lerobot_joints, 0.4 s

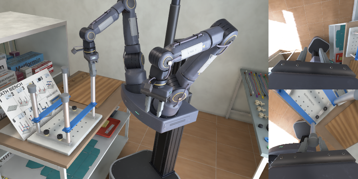R joints -43 7 -38 115 -16 69 13, 332 -225 1082, -12 0 -99, -1 -100 0, 36. L joints -15 -12 -22 113 -25 77 25, 296 339 1138, 0 0 -100, 43 -90 0, 42. Torso joints 576. Base. Camera 765 898 1618, -48 -74 -47, -86 51 8
{"right_j1.pos": -42.7, "right_j2.pos": 7.2, "right_j3.pos": -38.2, "right_j4.pos": 115.4, "right_j5.pos": -16.0, "right_j6.pos": 68.7, "right_j7.pos": 13.3, "right_grip.pos": 33, "left_j1.pos": -14.9, "left_j2.pos": -12.3, "left_j3.pos": -21.7, "left_j4.pos": 113.0, "left_j5.pos": -25.2, "left_j6.pos": 77.2, "left_j7.pos": 24.7, "left_grip.pos": 38, "t1.pos": 575.5, "forward.pos": 0.0, "left.pos": 0.0, "turn_left.pos": 0.0}

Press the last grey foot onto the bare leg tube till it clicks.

{"right_j1.pos": -40.9, "right_j2.pos": 9.4, "right_j3.pos": -38.5, "right_j4.pos": 117.4, "right_j5.pos": -15.3, "right_j6.pos": 64.1, "right_j7.pos": 11.9, "right_grip.pos": 26, "left_j1.pos": -14.9, "left_j2.pos": -12.3, "left_j3.pos": -21.6, "left_j4.pos": 113.0, "left_j5.pos": -25.2, "left_j6.pos": 77.3, "left_j7.pos": 24.7, "left_grip.pos": 38, "t1.pos": 575.3, "forward.pos": 0.0, "left.pos": -0.1, "turn_left.pos": 0.0}
